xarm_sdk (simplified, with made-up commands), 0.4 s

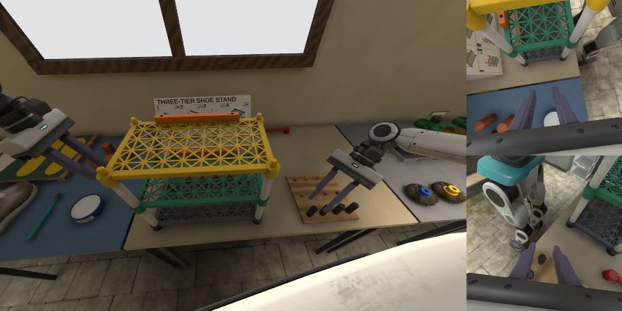R 300 -349 115, -23 60 -76, 94 35 0, 41. L 529 303 219, -5 -26 -96, -98 20 0, 38. Base. Head -15 47. Camera 147 -21 584, 66 -18 -73, -26 -97 0
right.set_servo_cartesian([299.6, -348.8, 114.6, -179.7, -40.2, 110.1])
right.set_gripper_position(271)
left.set_servo_cartesian([529.4, 302.8, 218.7, 179.8, -15.2, -101.4])
left.set_gripper_position(251)
base.move(0.0, 0.0, 0.0)
head.move(-14.9, 47.0)

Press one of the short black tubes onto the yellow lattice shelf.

right.set_servo_cartesian([299.3, -349.8, 94.6, -179.9, -39.8, 110.0])
left.set_servo_cartesian([529.3, 302.8, 218.7, 179.8, -15.2, -101.4])
